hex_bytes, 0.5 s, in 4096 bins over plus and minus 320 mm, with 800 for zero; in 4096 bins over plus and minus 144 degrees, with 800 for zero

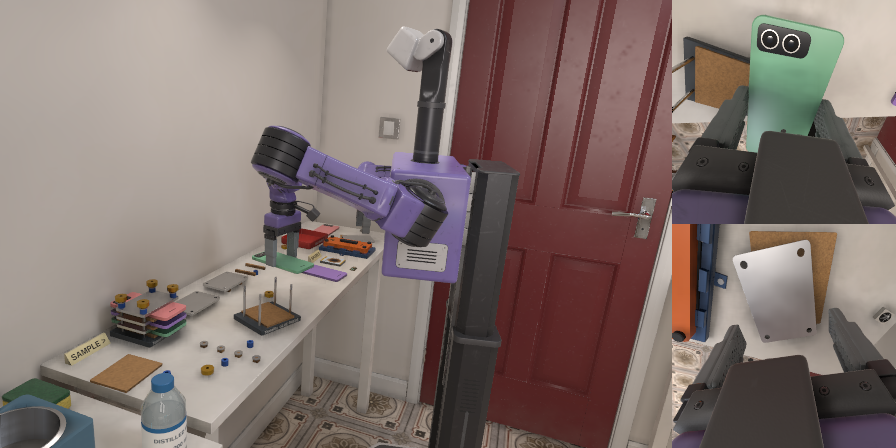R 136 508 1814, 0 100 0, -18 0 98, 93. L -116 435 1209, 0 100 1, 56 -1 83, 74. Base. Camera 566, 2 27 96, 100 -6 0

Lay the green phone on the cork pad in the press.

80080080080080080003F72565681A8027FE8604D4800800800
